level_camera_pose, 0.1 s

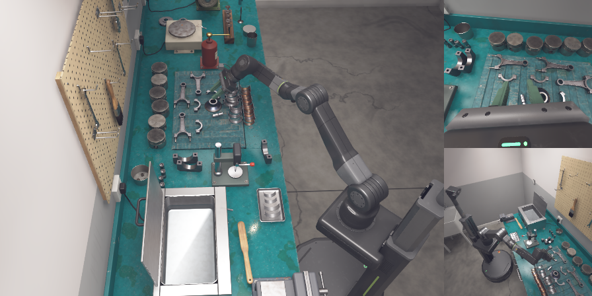R -21 1385 1442, -67 74 -7, -19 -8 98, 38. Camera 1576, 1 78 62, 100 -1 0
R495846611433574493481492598038

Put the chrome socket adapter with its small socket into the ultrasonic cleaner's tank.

R501856617437577491480496598038
